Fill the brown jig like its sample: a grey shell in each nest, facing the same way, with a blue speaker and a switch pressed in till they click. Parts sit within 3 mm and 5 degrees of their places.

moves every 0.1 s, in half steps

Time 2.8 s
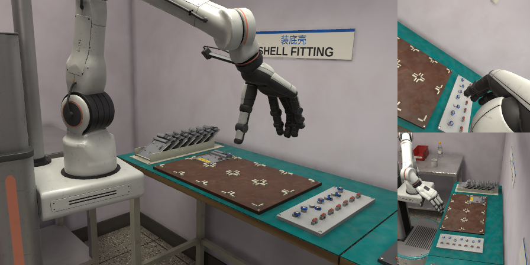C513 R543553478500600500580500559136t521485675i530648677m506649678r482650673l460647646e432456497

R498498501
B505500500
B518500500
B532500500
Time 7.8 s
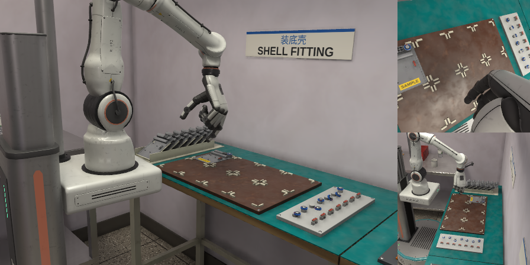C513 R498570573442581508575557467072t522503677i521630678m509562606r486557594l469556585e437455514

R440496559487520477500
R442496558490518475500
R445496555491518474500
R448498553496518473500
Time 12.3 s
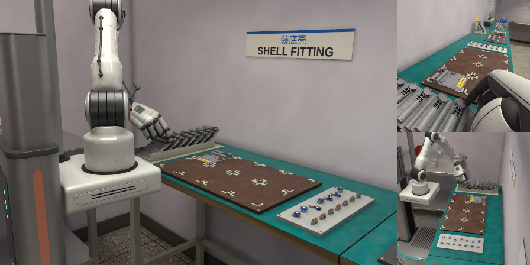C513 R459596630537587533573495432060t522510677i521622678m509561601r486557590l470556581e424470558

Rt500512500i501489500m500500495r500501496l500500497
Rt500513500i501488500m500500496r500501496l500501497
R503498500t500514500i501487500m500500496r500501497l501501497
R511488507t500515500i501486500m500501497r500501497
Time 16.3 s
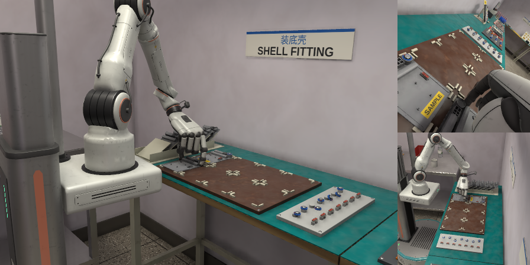C513 R494609595498600497573499432060t522512677i521621678m509564589r486561580l469559572e447466552

hold
R499498498500498500500
R499496498
R500498497
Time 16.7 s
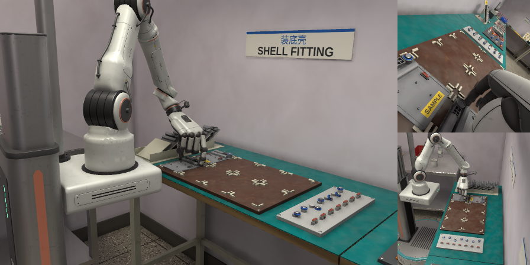C513 R494609595498600497574499433060t522511677i521621678m509564589r486561580l469559572e447466551

R500502497
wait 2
Rt501515499i501485499
R500498497t500505500i500495500
Rt500499500i500501500
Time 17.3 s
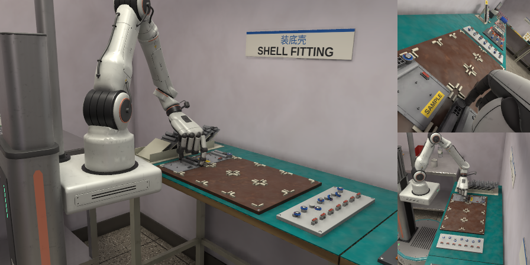C513 R494609595498600497574499433060t522511677i521622678m509564589r486561580l469559572e447466551

R499496498t500499500i500501500
R500482500t500498500i500502500
R500464500500500497500t500498500i500502500
R495438504502500496500t500494500i500506500m500499502r500499502l500499502
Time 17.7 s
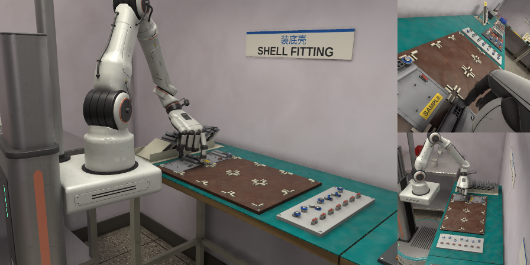C513 R494606595499600497574499433063t522509677i521624678m509564589r486561580l469559572e446465549

R484424513505500496500t500493500i500506500m500499508r500498506
R470426532511500491500m500499508r500498505l501497507
R455438549516500485500m500500509r500498509l501498505
R444458564518500480500m500500508l501498508
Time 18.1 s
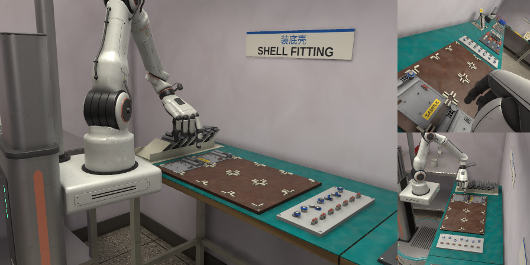C513 R488590602506600505574498433073t522502677i521630678m509562598r486558586l469556578e440461540

R437472572521500478500m500499507r500499507
R434482574521500478500t499500500r500500503l501499505
R434486574522498479500m500500502r500500502
R435486576524498478500r500500501
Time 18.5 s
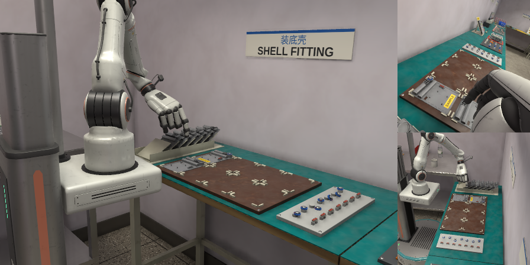C513 R475585619523595519574496433073t521502677i521630678m509561605r486558593l470555584e433462545

R439490571524500478500
R454508564520500484500
R470526555516498487500
R489534534508498494500
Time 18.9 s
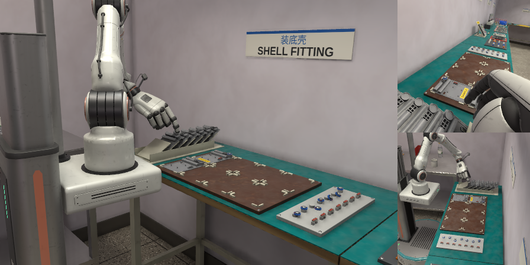C513 R465586634537587532573494432073t521502677i521630678m509562605r486557593l470555584e427467555

R501530517504498499500
R505516503
hold
R500500497
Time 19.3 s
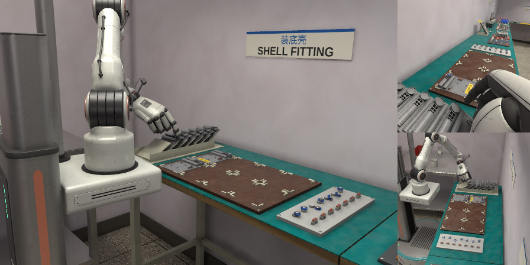C513 R466590636537587534573495432073t521502677i521630678m509562605r486557593l470555584e427469558

hold
hold
hold
R508510504t500505500i500496500
R515522509
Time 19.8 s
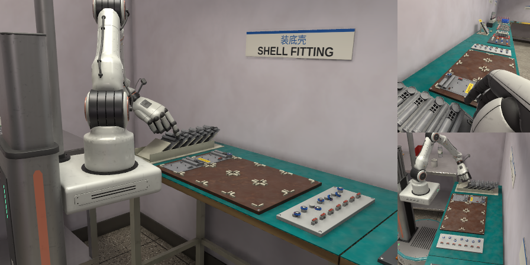C513 R466591637537587534573495432072t521503677i521629678m509562605r486557593l470555584e427470559

R515526509i500495500
R511520507500500500500t500504500i500495500
Rt500504500i500495500
R502502499t500504500i500495500
